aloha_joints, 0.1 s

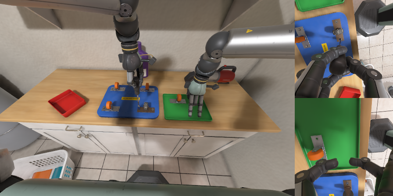R joints 129 38 -126 111 -70 25 -22, 506 -221 121, 0 1 -100, -100 1 0, 20, tips 0 -20 129, 23 100 132, 0 18 131, -23 101 131. L joints 138 17 -117 97 -72 46 151, 498 73 246, -5 -3 -100, -96 27 4, 24, tips 0 10 144, 23 -3 147, 0 -31 146, -23 10 141. Torso joints 695. Base. Camera 135 2 541, 68 3 -74, 4 -100 0
[2.401, 0.303, -2.040, 1.701, -1.261, 0.804, 2.635, 0.19, 0.000, 0.010, 0.144, 0.023, -0.003, 0.147, 0.000, -0.031, 0.146, -0.023, 0.010, 0.141, 2.253, 0.661, -2.192, 1.929, -1.219, 0.431, -0.377, 0.16, 0.000, -0.020, 0.129, 0.023, 0.100, 0.132, 0.000, 0.018, 0.131, -0.023, 0.101, 0.131, 0.695, 0.000, 0.000, 0.000]

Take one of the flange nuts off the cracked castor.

[2.504, 0.270, -2.114, 1.686, -1.211, 0.893, 2.462, 0.07, 0.000, -0.004, 0.138, 0.023, -0.002, 0.147, 0.000, -0.007, 0.138, -0.023, 0.011, 0.141, 2.253, 0.662, -2.192, 1.932, -1.218, 0.430, -0.375, 0.16, 0.000, -0.020, 0.128, 0.023, 0.104, 0.128, 0.000, 0.018, 0.131, -0.023, 0.103, 0.128, 0.696, 0.000, 0.000, 0.000]
